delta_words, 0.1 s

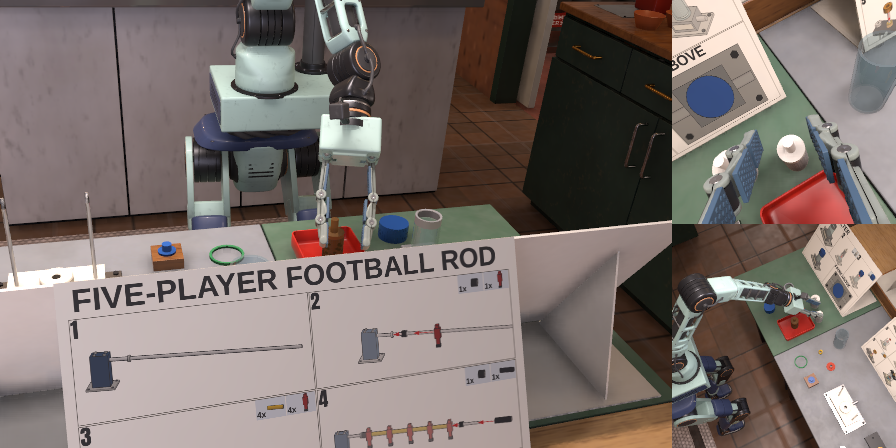R 55 564 958, 0 70 -71, -100 0 1, 50. Camera 686, 4 50 87, 100 -7 0

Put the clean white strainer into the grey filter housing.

R down 2 near 1 tipaway 0
